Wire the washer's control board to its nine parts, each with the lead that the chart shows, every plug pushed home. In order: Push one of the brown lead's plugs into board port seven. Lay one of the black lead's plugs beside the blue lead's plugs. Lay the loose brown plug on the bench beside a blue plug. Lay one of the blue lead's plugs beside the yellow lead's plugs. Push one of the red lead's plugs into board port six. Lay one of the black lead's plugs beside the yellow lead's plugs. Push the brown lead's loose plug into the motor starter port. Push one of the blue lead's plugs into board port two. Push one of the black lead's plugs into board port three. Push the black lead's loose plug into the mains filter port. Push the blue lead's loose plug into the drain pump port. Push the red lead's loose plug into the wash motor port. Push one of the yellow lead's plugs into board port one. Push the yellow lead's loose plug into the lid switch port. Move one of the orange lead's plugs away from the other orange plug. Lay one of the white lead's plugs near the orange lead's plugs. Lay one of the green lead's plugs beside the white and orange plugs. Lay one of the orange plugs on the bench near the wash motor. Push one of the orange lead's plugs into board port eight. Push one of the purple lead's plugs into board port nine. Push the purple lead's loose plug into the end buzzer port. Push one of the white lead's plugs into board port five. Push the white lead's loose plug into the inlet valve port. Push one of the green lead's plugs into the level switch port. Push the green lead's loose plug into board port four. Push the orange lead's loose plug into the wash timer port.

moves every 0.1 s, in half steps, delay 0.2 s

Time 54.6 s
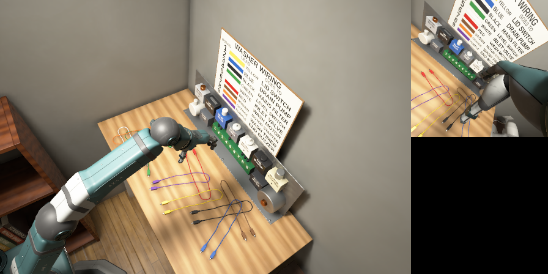C553 R503690378500600500583500555096t515488623i521606624m504606625e414677314

hold
Rm500498500
Ri498500500m500481499
Ri496500500m500456485
Ri495500500m501446462
Rm502460457
Ri498500500m502483470
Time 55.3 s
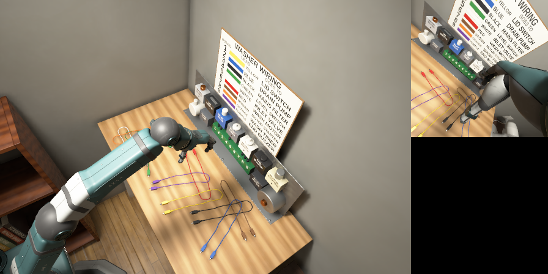C553 R503690378500600500583500555080t515488623i517606624m504560608e414677314

Rm501496488
Rm500499494
Rm500500495
R500498500
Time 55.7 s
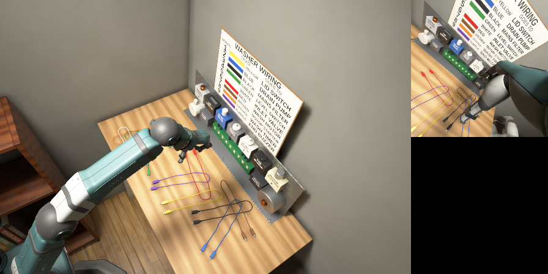C553 R503690378500600500583500555072t515488623i516605624m506543578e414677314

R500492500e500492500
R500486500e500484500
R500478500e499476499
R500472500e500470500
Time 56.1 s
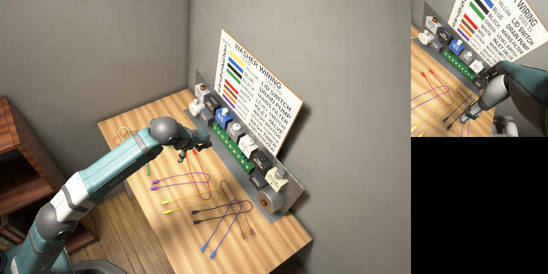C553 R503688378500600500583500556072t515488623i516606624m506544574e415675314

R500464500e500464500
R500458500e500460500
R500452500e501458501
R500446500e506460503
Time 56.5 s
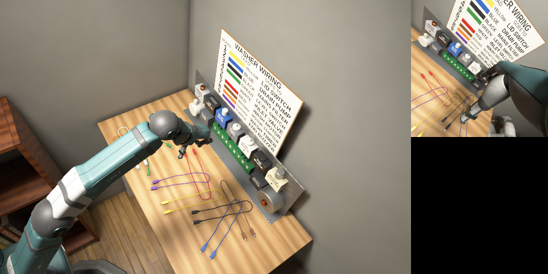C553 R503681378500600500583500556072t515488623i516606624m506544574e415668314

R500446500e507460504
R501454499e501458501
R501456499e500456500
R500456500e500456500
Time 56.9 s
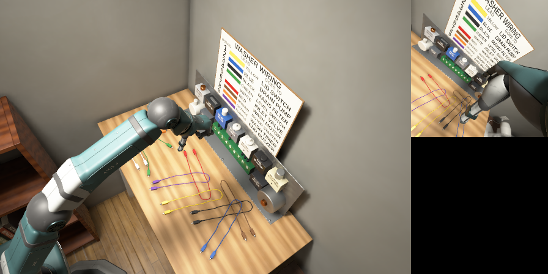C553 R503671378500600500583500556072t515488623i516606624m506544574e415662314

R500456500e500456500
R500456500e500456500
R500458500e499456499
R500458500e500456500
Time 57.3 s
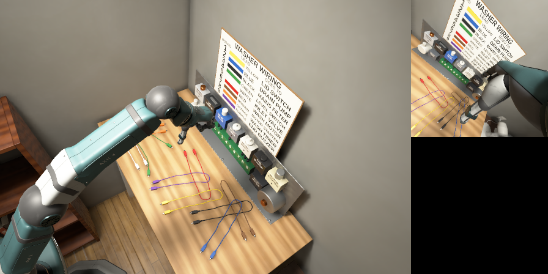C553 R503661378500600500583500555072t515488623i516606624m506544574e416650315

R500458500e499456499
R500456500e500456500
R500456500e500456500
R500454500e501458501
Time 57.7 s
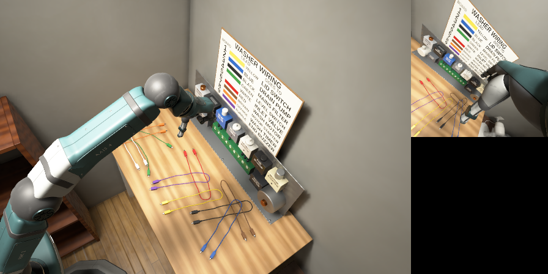C553 R503652378500600500583500556072t515488623i516606624m506544574e415641314

R500456500e500458500
R500458500e499456499
R500456500e500456500
R500456500e500456500
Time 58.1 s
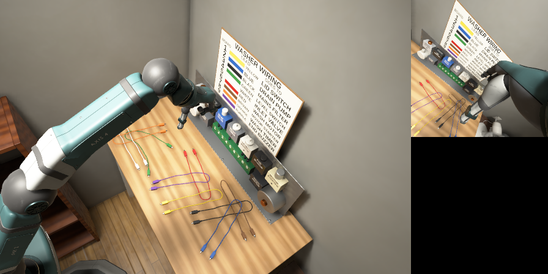C553 R503643378500600500583500556072t515488623i516606624m506544574e416632315

R500458500e499456499
R500458500e500456500
R500458500e499456499
R500456500e500456500
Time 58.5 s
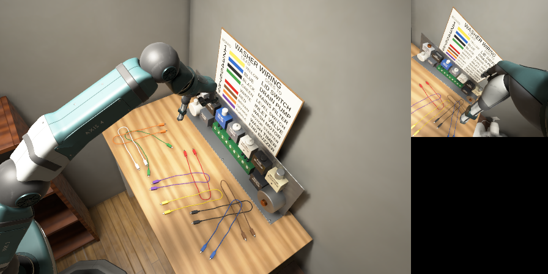C553 R503634378500600500583500556072t515488623i516606624m506544574e416623315

R501454499e500456500
R501454499e500456500
R500458500e499456499
R500458500e499456499
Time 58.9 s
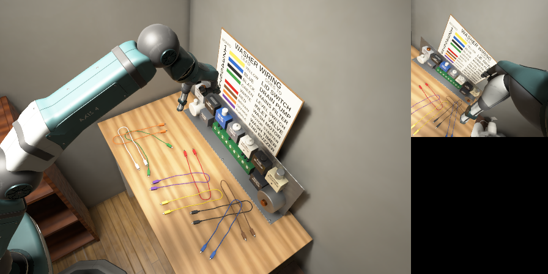C553 R503624378500600500583500555072t515488623i516606624m506544574e416614315

R500456500e500456500
R500454500e500456500
R500456500e499456499
R500456500e499456499
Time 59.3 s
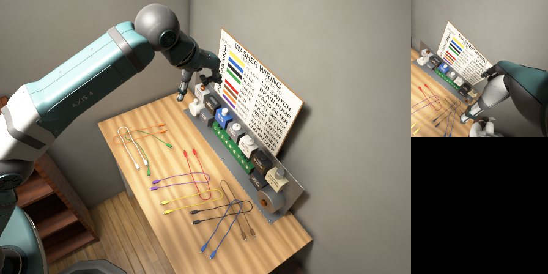C553 R503615378500600500583500555072t515488623i516606624m506544574e416604315

R499456499e500456500
R500456500e500458500
R500458500e499456499
R500464500e494454497
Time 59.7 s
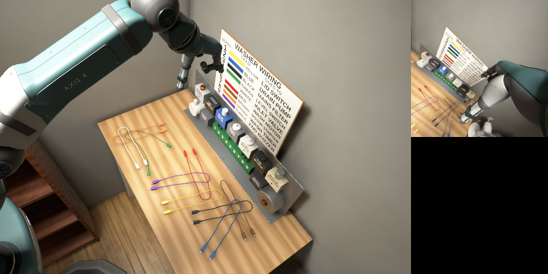C553 R503606378500600500583500556072t515488623i516606624m506544574e416595314

R500470500e492452494
R500476500e494464497
R500484500e499478499
R500492500e500492500
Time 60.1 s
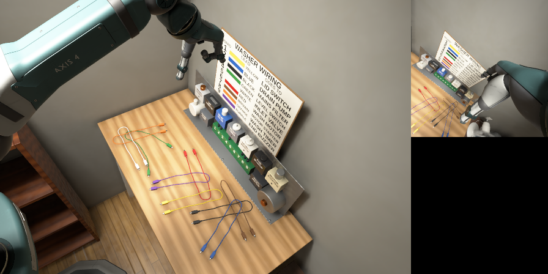C553 R503600378500600500583500556072t515488623i516606624m506544574e415588314

hold
hold
R499502499t500501500i500499500
R494518494497498500500t500512501i500489501
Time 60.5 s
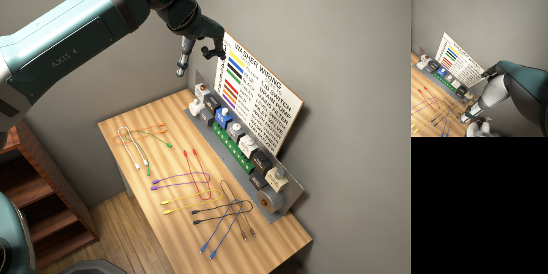C553 R503598378500600500583500556072t515488623i516606624m506544574e414585314

R488540487496494498500t500514501i500487501
R479564481493490498500t500514501i500485501
R474582475490488498500t500513500i500486500
R472592474489486500500t500513500i500487500
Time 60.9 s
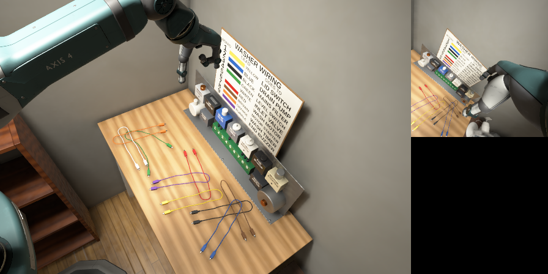C553 R501604376500600498582501558054t515500624i516593625m506544574e411582312

R471598472489486500500t500513500i500488500
R471600472490486498500t500511500i500488500
R470598471490486498500t500509500i500490500
R468598472489486500500t500508500i500495500
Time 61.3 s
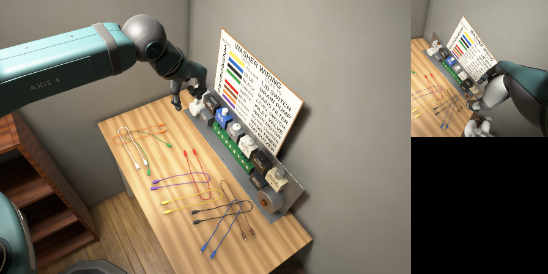C553 R495624371502599490576505565030t515515625i516577625m506544574e402577305

R469600474489486500500t500501500i500497500
R471600472489484500500t501514497i501484496m500500498
R471600472489484500500t500505499i500495499m500501500
R471598472490486498500t501516496i501487496m500500498
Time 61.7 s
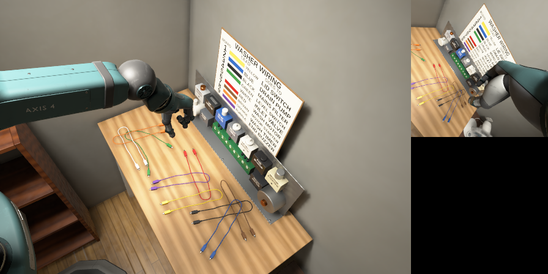C553 R488648364505598482567510573014t515525624i516565625m506543573e397575302

R468600472490486498500t499495501i499508502m500500501
R468600472489484500500
R469600474489484500500
R471600472490486498500m500500501
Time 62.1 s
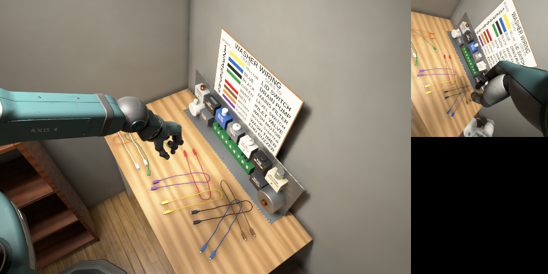C553 R483667358508597476560515578007t515531623i516562624m506544573e397575301

R471598472492486500500
R471594472492486500500
R474584475492486500500
R479566481493490501500
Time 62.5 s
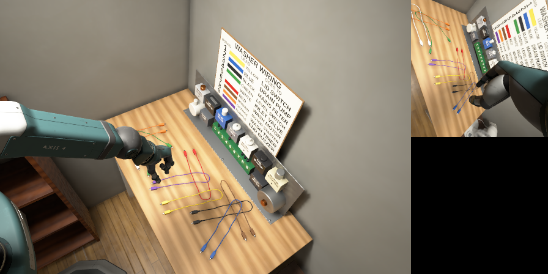C553 R477687352511595470552520583016t515525624i515568625m506544574e400576304

R486546488496492501500
R492524494
hold
R500500500500500500500
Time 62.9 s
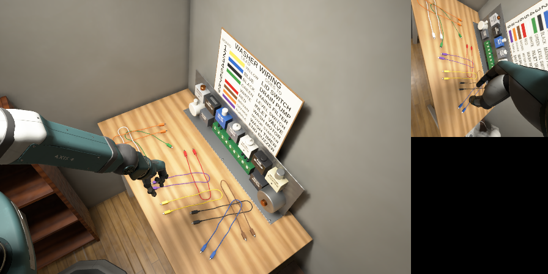C553 R473700349513593466546524586016t515525624i515568625m506544574e405578307

hold
hold
hold
B503500501
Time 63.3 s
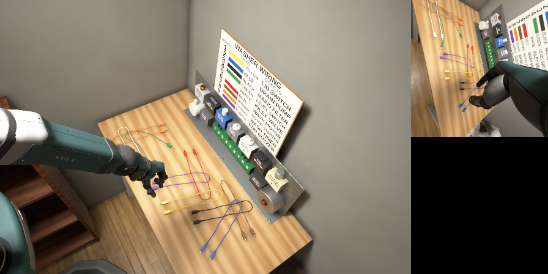C553 R473700349513593466545524586016t515525624i515568625m506544574e406579307

B513500505
B527500511
B541501517
B552501522
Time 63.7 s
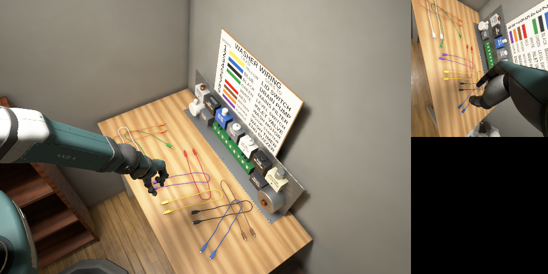C553 R474700351514593467545524586016t515525624i515568625m506544574e407579309

B559501524
B562501525
R500500500 B562502526
B558502525
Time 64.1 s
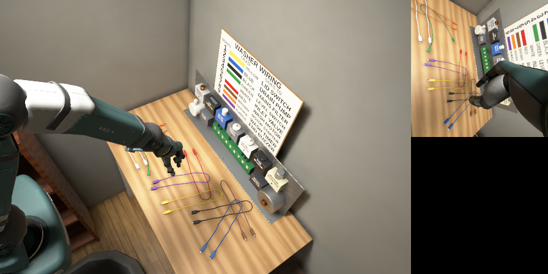C553 R488700371516593467539524589016t515525624i515568625m506544574e422579323

B550501520
B538501514
B525500510
B511500504
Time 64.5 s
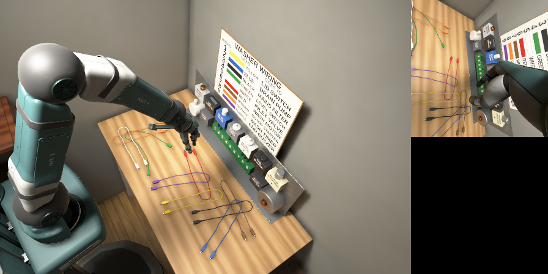C553 R501701393517593468533525591016t515525624i515568625m506544574e438579341

hold
hold
hold
hold
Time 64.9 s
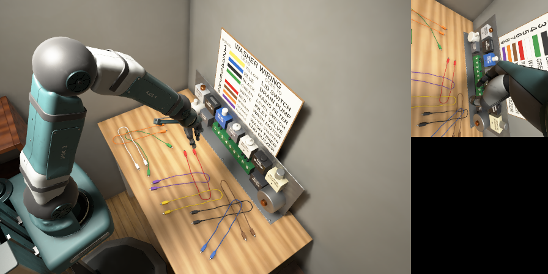C553 R502700396518593469532524591016t515525624i515568625m506544574e443579346

E498501
E481508
E452520
E421533
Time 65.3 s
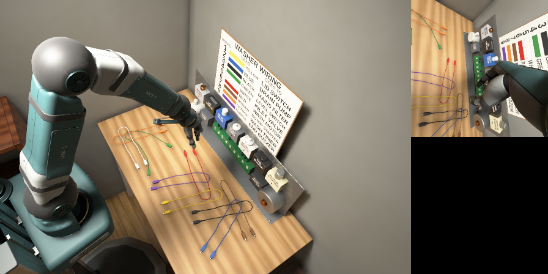C553 R502700397518593469532525591016t515525624i515568625m506544574e443579346

E401541
E403541
E426531
hold
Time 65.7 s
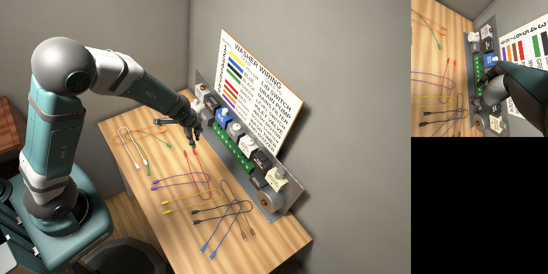C553 R502700397518593469532524592016t515525624i515568625m506544574e442579346

hold
hold
hold
hold
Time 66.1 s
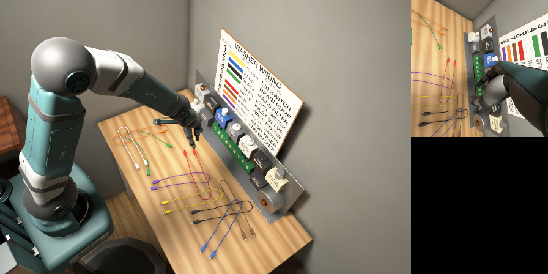C553 R502700397518593469532524592016t515525624i515568625m506544574e442579346

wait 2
R515512487502508501500t501501500
R531526472504516500500
R551540458505524498500
R563548446507528499500
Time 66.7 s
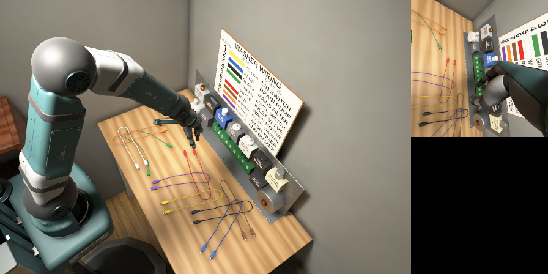C553 R503701396517593469534524591016t515525624i515568625m506544574e443579346

R571554438507532499500
R573556435508534497500
R576556432509534495500
R576554432509534495500
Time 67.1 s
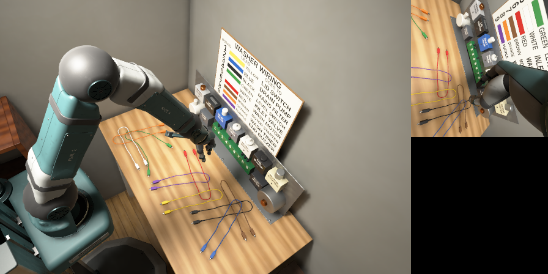C553 R515711386511595470551520584015t515526624i515568625m506544574e453584347

R577552430509534495500
R577550430509534495500
R577550430509532495500
R578548428509532495500
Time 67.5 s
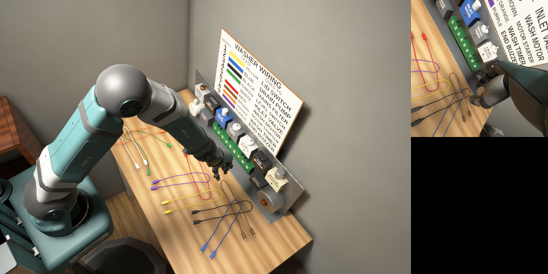C553 R530722373506596474571514570015t515526624i515568625m506544574e467592345

R581544427509530495500
R581542427510530493500
R578544428510530493500
R574548431510528493500
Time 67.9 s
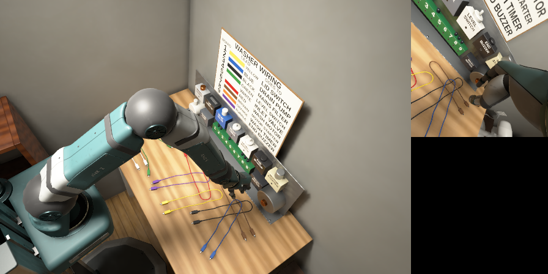C553 R548734357503598480586507550015t515526624i515568625m506544574e482605338

R566556438507524494500
R553562448505518494500
R533556467504510495500
R514546484
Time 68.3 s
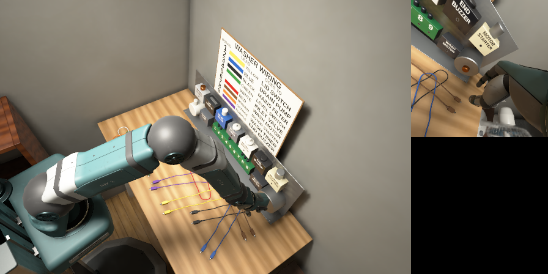C553 R561743346503599485594502535015t515526624i515568625m506544574e489614333

R504526495501502498500
hold
hold
R498500499
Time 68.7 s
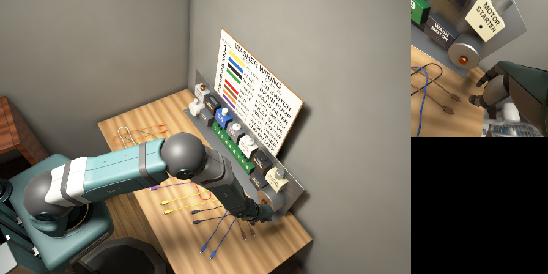C553 R566752342504599487596500529015t515526624i515568625m506544574e494623331

hold
hold
hold
R500522500
R498546499502504501500
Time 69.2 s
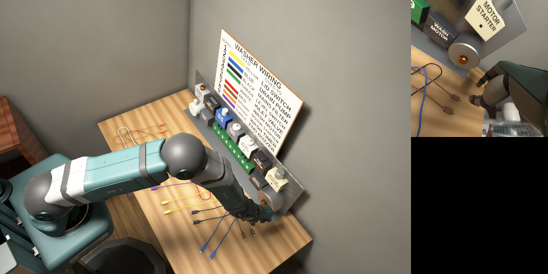C553 R565753342504599487596500529015t515526624i515568625m506544574e494623331

R496568498504506502500
R499578497504506502500
R498576499
R498564499503502499500
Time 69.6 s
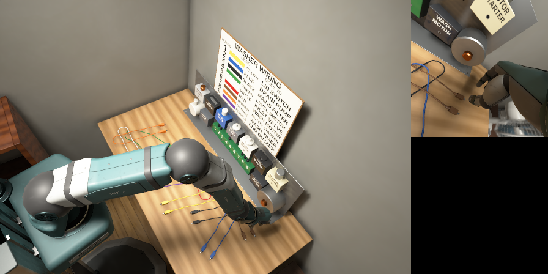C553 R565761342503599488596500527015t515526624i515568625m506544574e496630331

R498548499
R498534499
R500518500
R500506500500500500500
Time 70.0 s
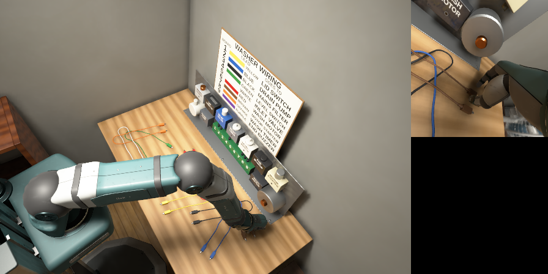C553 R565775341503599490597500525015t515526624i515568625m506544574e499642332

hold
Rt500504500i500495500
hold
Ri500495500
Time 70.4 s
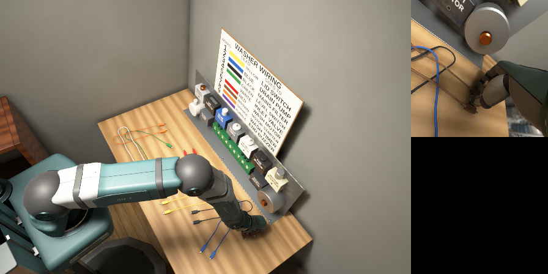C553 R565777341503599490597500525015t515526624i515568625m506544574e500644332

Rt499503500i500495500
Rt499503500i500495500
Rt500503500i501495500
Rt500503500i501495500
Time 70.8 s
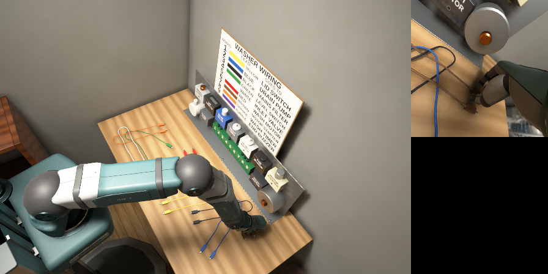C553 R565777341503599490597500525007t515531624i515561626m506544574e500644332

Rt500504500i500495500
Rt500501500i500497499
Rt501507498i501492497m500500498
Rt502513495i503487494m500500497
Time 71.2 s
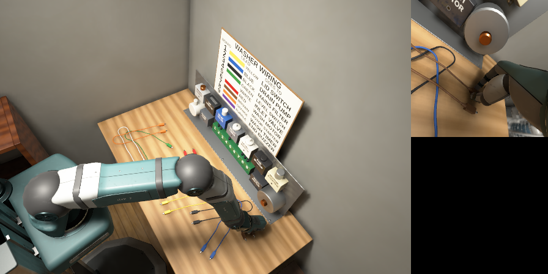C553 R565777341503599490597500525003t515533624i516557626m506544574e500644332

Rt502515495i503486494m500500497
Rt501515495i502485494m500500497
Rm500500497
Rm500500497
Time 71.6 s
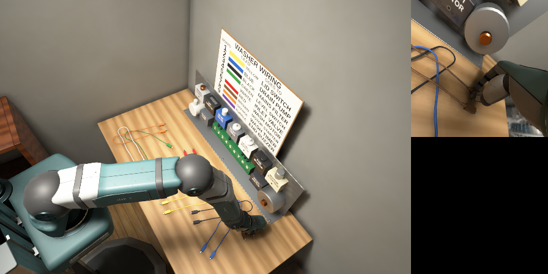C553 R565777341503599490597500525001t515534624i517556625m506544571e500644332

Rt502515495m500500497
hold
Rm500500497
hold
Rt501513496i502487495m500500497
R501500503496494498500t501511497i502489496m500500497
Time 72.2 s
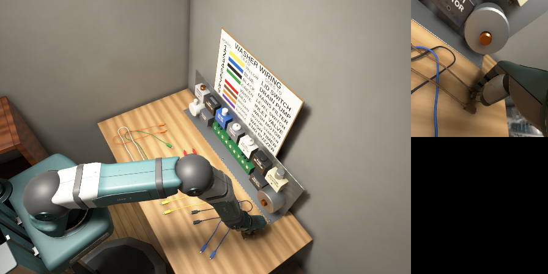C553 R565777341503599490597500525001t515534624i516556625m506544566e500644332

R501500503490486498500t501509498i501491497m500501498
R500500504485478495500t501508498i501492498
R498500504481472493500t501507498i501493498
R498502504478470490500t501506498i501493498
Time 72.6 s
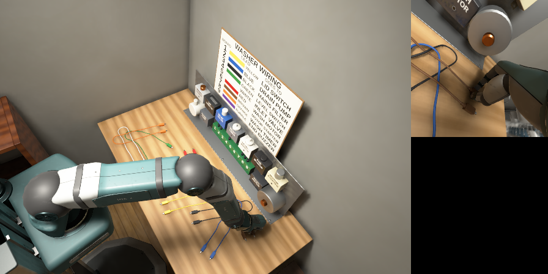C553 R565777341505599485595500532002t515534624i516556625m507545563e500644332

R498502504479470488500
R497502505479470488500t500505499i501494498m500500501
R497504505477472487500
R498504504478472485500m500499502
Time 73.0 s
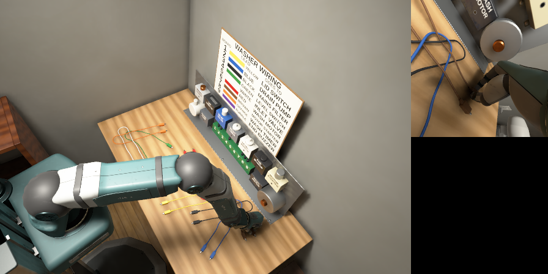C553 R565777342518594471584500554002t515533624i516556626m507545563e500645334

R496504503477474483500i501495498
R496504503478474481500
R495504502479476479500
R496504503480478477500m500500501
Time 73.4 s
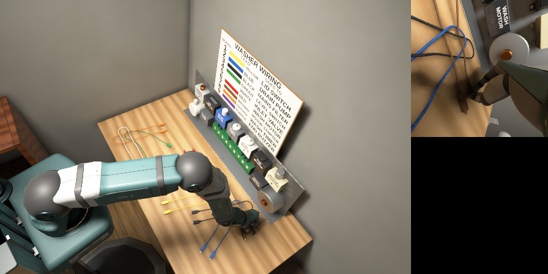C553 R565777342533587463574500568002t515533624i516556625m507544565e500646335

R496506503480478477500
R496506503483484479500
R497508501488488483500
R497508501
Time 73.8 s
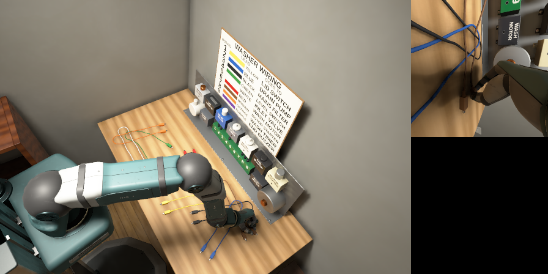C553 R565778343554573458561500579002t515533624i516556625m507544566e500651336

R500506500
R500504500500500500500
hold
hold
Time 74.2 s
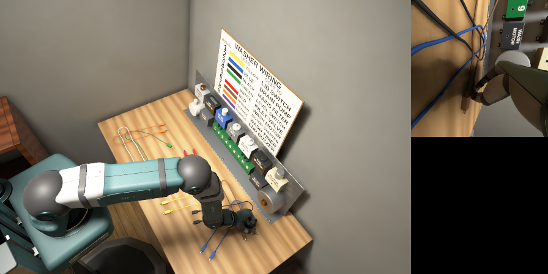C553 R565778343558569457559500581001t514534624i516556625m507544566e500653337

Rt502507498i501494499
Rt502515495i502486495
Rt504523491i504478490
R499502497t504524490i505477489m500501498
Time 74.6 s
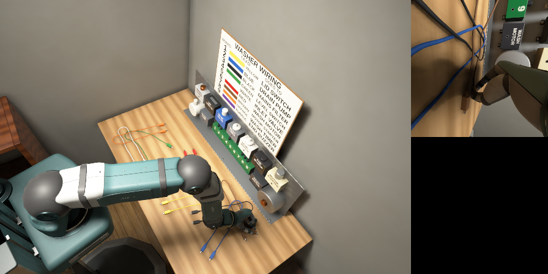C553 R565778343559569457559500581000t515535624i516555625m507544566e500653337

R497486492t504525490i505476489
R496466480497502501500m500501498
R494448457494504504500
R487444434489506504500i505475488m500500499
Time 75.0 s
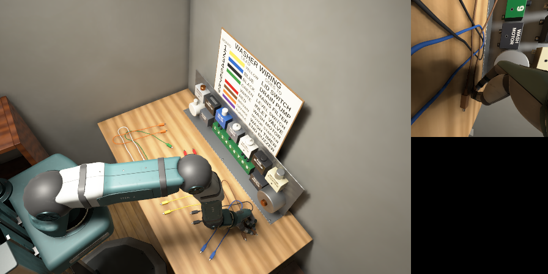C553 R565775341558569457559501580000t515535624i516555626m507545564e500650336

R484438422487506505500
R481432418487506505500
R478422425486504507500
R475414435486502507500
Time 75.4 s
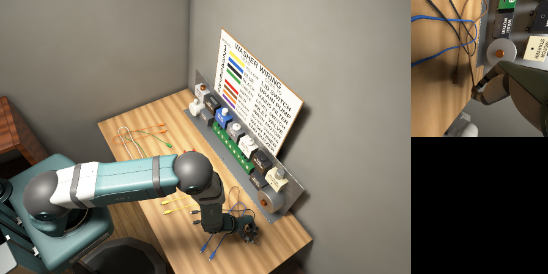C553 R561762327554567449562509578000t515535624i516556626m507545563e498635328

R474408448486500507500
R472402456485498508500
R470398464487496509500
R470398470487494509500
